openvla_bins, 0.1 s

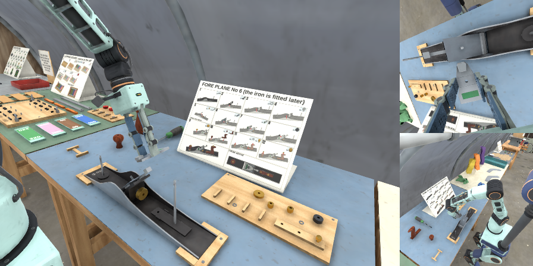R -153 48 624, 32 94 12, -77 18 61, 42. Base. Camera 423, 4 -91 -41

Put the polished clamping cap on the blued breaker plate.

122 130 125 113 101 121 59 128 128 128
